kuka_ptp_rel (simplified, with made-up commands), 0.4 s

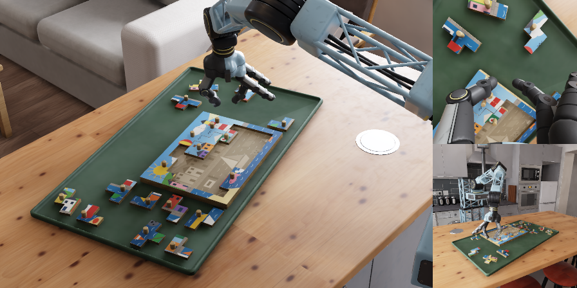R joints 3 68 -43 71 43 47 97, 832 -406 72, 7 -20 -98, -83 -56 5, 31, tips 0 -28 176, 30 125 157, 0 26 178, -30 123 159. Torso joints 724. Base. Camera 73 1161 1160, 37 -73 -58, -90 -44 -3

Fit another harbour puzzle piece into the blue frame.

PTP_REL {A1 7.49, A2 3.87, A3 -0.38, A4 -9.54, A5 -0.97, A6 1.47, A7 -1.08}
GRIP(30.8)
